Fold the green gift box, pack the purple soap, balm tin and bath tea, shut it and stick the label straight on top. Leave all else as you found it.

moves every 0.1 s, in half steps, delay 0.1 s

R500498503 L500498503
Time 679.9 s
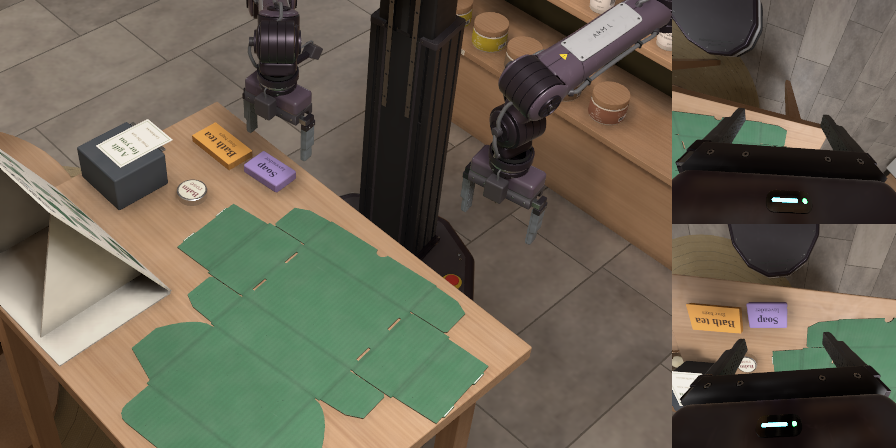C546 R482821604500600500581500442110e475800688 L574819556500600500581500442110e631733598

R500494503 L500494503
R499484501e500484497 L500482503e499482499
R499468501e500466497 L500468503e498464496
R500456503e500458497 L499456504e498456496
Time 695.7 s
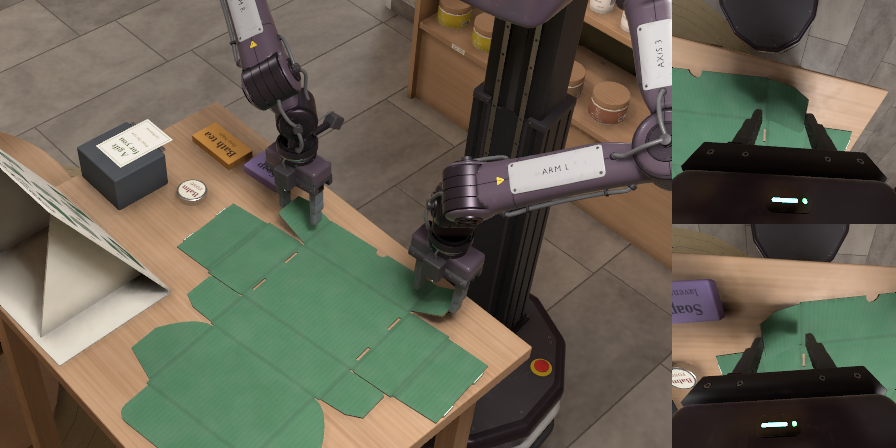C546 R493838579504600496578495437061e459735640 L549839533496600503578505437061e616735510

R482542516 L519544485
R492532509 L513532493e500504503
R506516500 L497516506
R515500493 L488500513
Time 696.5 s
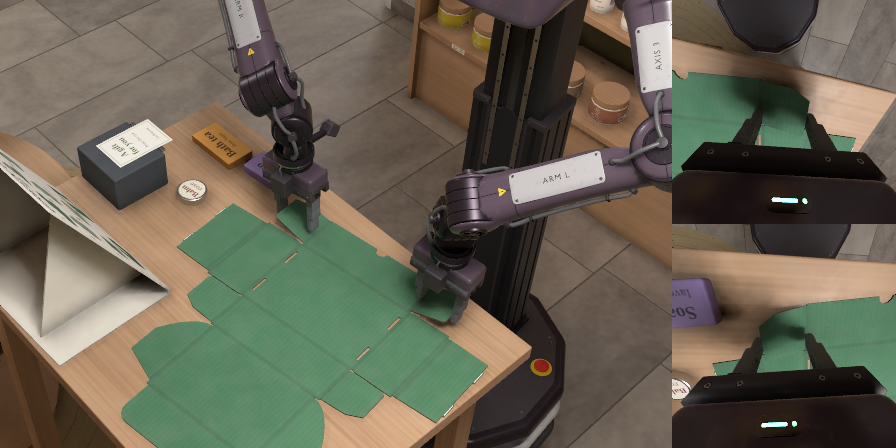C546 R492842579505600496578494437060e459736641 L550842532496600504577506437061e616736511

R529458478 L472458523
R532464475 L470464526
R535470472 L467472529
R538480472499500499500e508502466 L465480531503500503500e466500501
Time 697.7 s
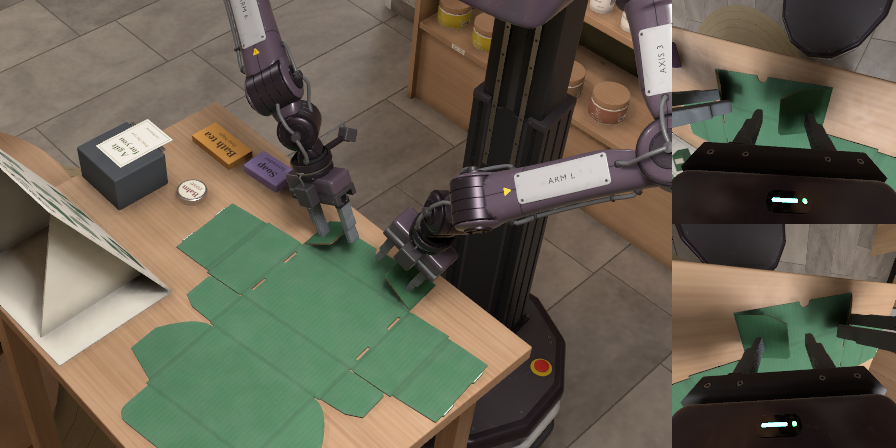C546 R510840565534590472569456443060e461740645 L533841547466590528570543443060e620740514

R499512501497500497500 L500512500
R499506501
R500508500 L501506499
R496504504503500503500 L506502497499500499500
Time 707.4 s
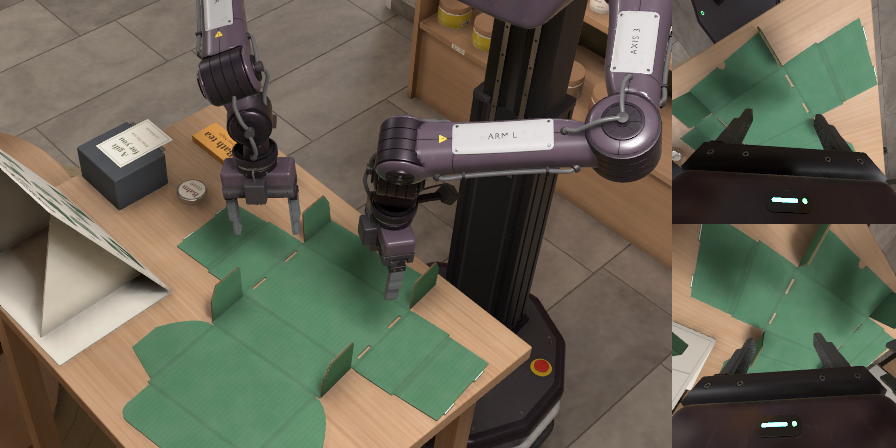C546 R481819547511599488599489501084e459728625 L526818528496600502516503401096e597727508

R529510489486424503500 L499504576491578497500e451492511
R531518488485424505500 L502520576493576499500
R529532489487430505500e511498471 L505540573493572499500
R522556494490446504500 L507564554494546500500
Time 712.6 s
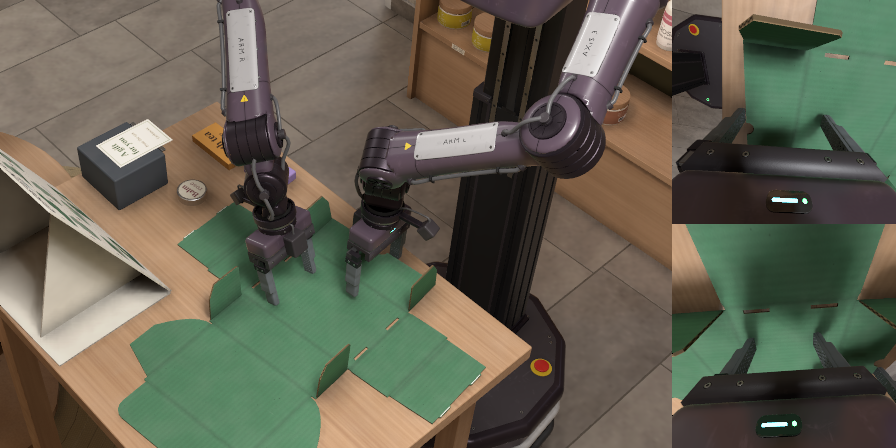C546 R490847543519597484563500578083e468737615 L524844550497600496437495422109e582737518

L488456483
L482460478e490474488
L480464475
L475470471
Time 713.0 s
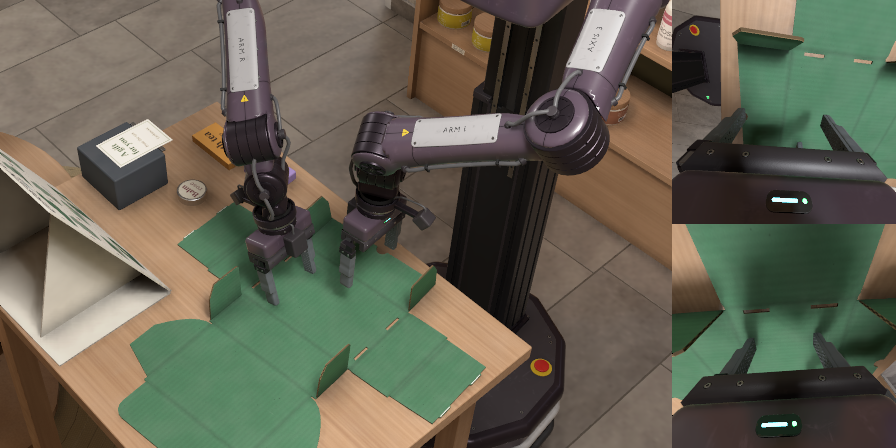C546 R490847543519597484563500578083e468737615 L521836546496600496437495422109e581733516

L474480467501500499500
L475500474508500494500
L478520482512500490500
L484534490512500490500
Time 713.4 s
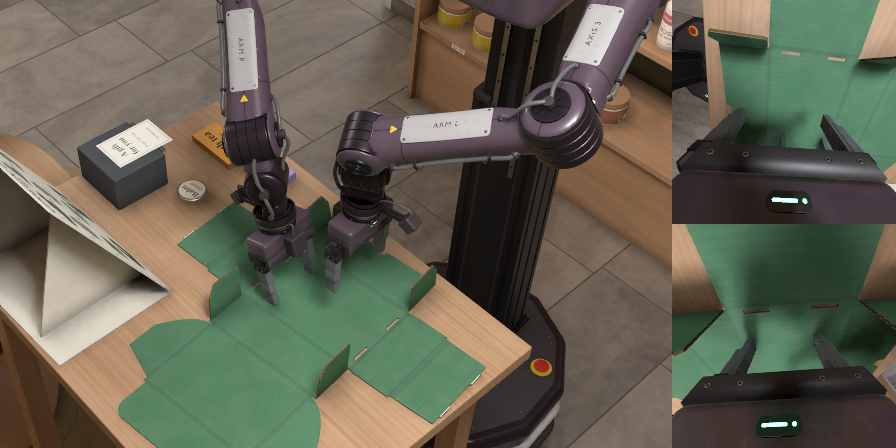C546 R490847543519597484563500578083e468737615 L516832539499600499437498422109e578730515

L489540495508500494500
L496546499503500497500
L500546500
L503538500500500500500
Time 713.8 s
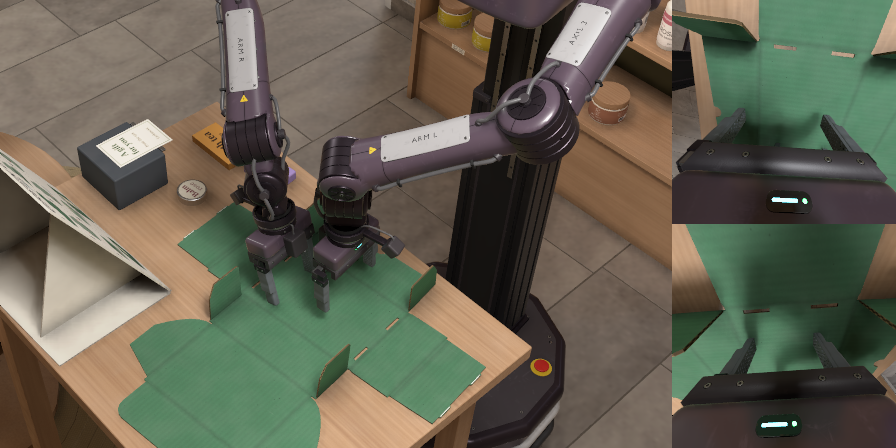C546 R490847543519597484563500578083e468737615 L513841538504600505438507422109e572734521

L501526499
L504520501
L507516504
L507514504
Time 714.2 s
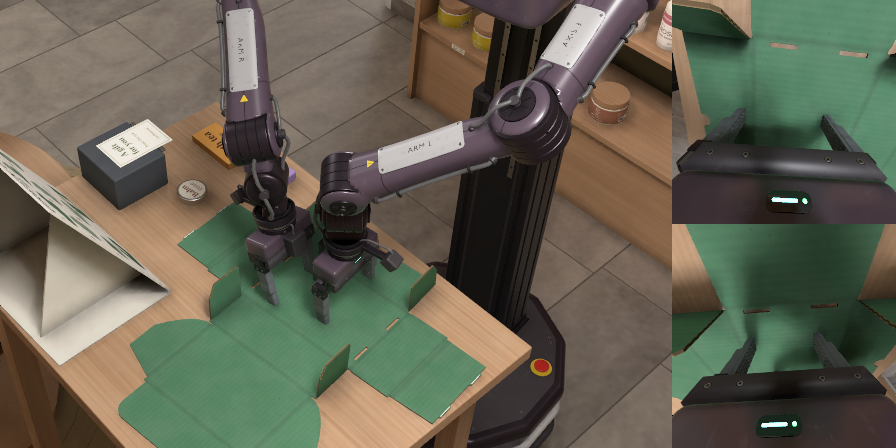C546 R490847543519597484563500578083e468737615 L513847538504600505438506422109e571737524

L509516505
hold
hold
hold
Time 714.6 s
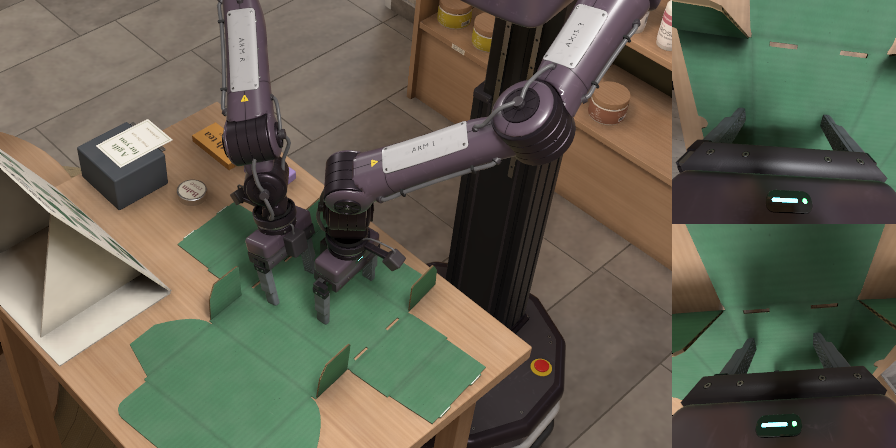C546 R490847543519597484563500578083e468737614 L513848538502600503438503422109e572737524

L510474504
L514440511506500497500e513470471
L529436530497502503500e530470462
L551458554490504507500
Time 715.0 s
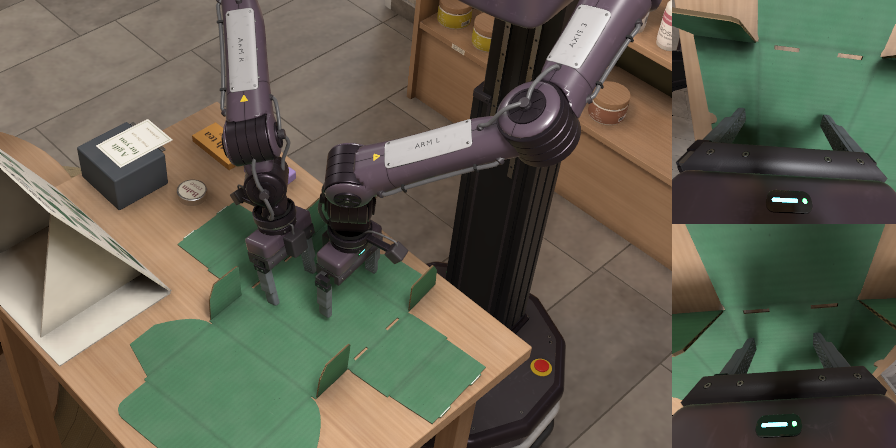C546 R490847543519597484563500578083e468737615 L514842539503600504438505422109e574734520

L554490557490502507500
L544514547493502504500
L529520533497502503500
L515512519497500503500
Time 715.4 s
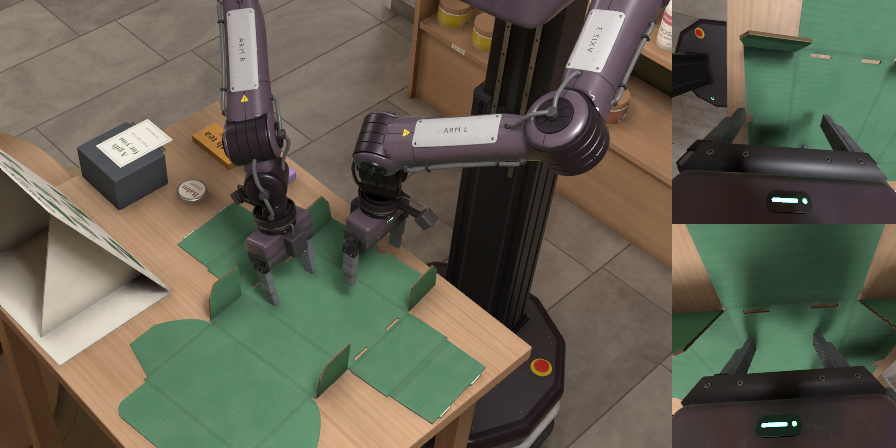C546 R490847543519597484563500578083e468737615 L525838550498600497436496423109e582734516

L506504508499500501500
hold
hold
hold
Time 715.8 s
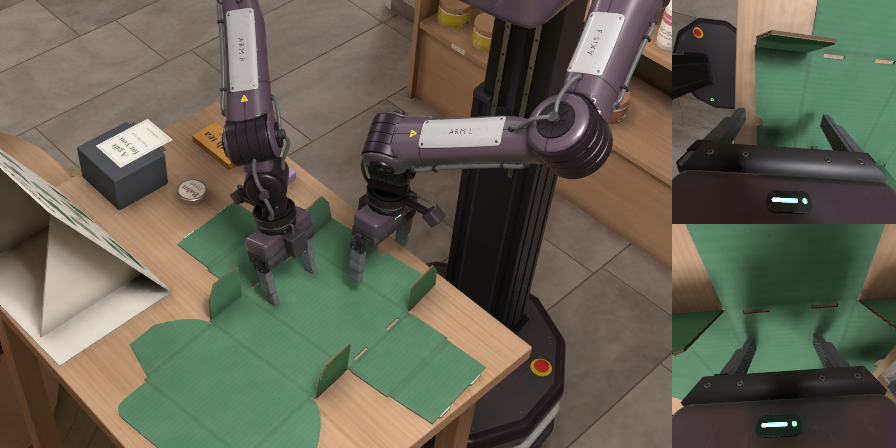C546 R490847543519597484563500578083e468737615 L527840552496600496436495424109e583736516

hold
L501500499
hold
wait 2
L499524499
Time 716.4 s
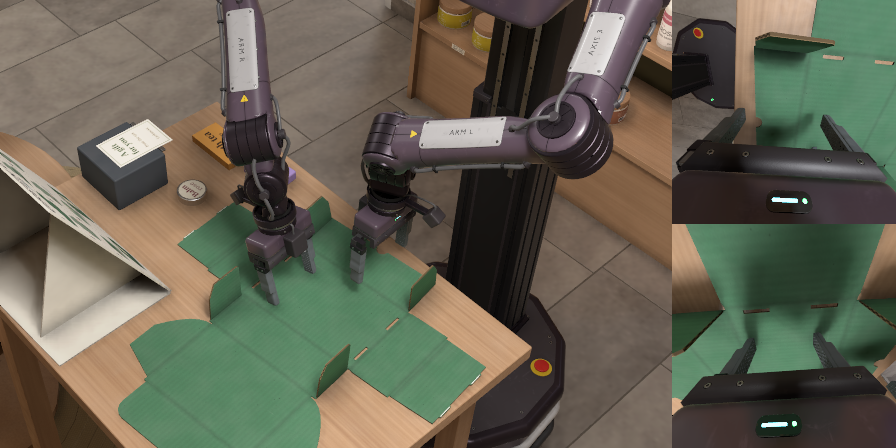C546 R490847543519597484563500578083e468737615 L527840552496600496436495424109e583736516

L499544499
L500538500
L499522499
L496510496
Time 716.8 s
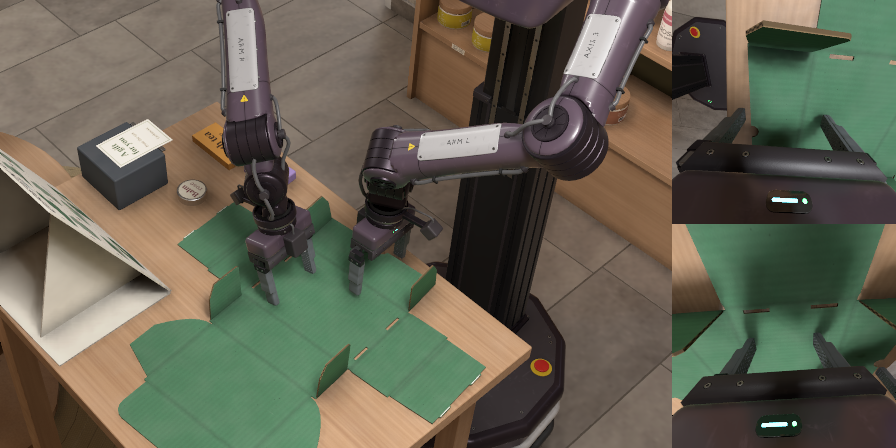C546 R490847543519597484563500578083e468737615 L526847551496600496436495424109e583739519

L493502493
L491500489
L493498490
L494492492
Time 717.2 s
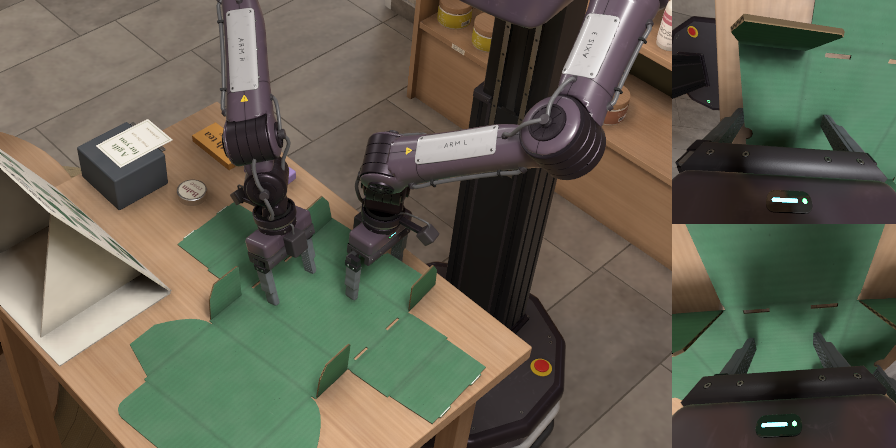C546 R490847543519597484563500578083e468737615 L525848550497600497436495424110e582739519

L493482490e493486493
L491474489
L490468488
L487464485
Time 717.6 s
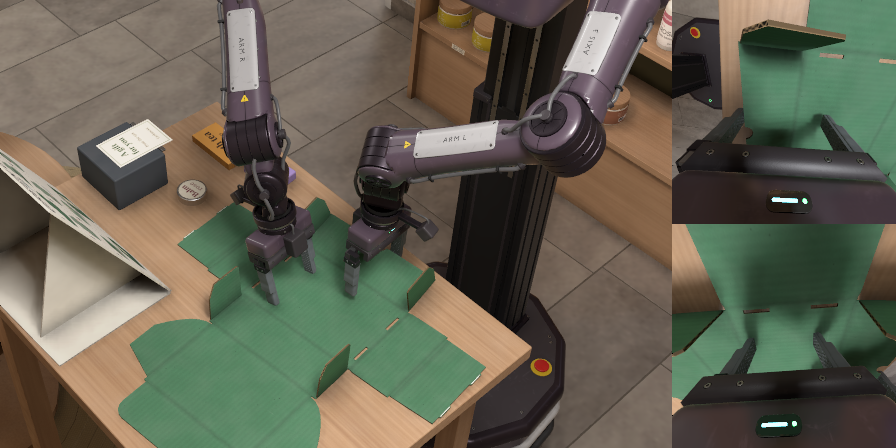C546 R490847543519597484563500578083e468737615 L524844549497600497435496424110e581737518

L485460481
L482462478
L481466476
L480470475
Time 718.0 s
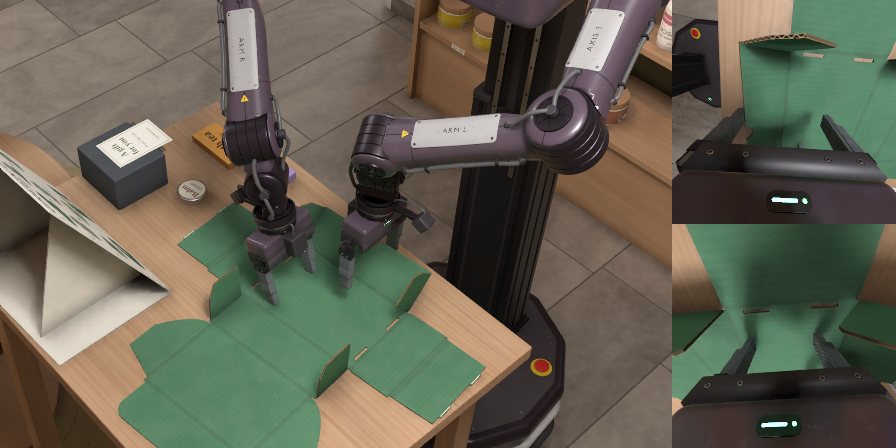C546 R490847543519597484563500578083e468737615 L521836545497600497435495424110e581732515

L478474474
L477478472
L478486474500500500500
L477504478506500494500
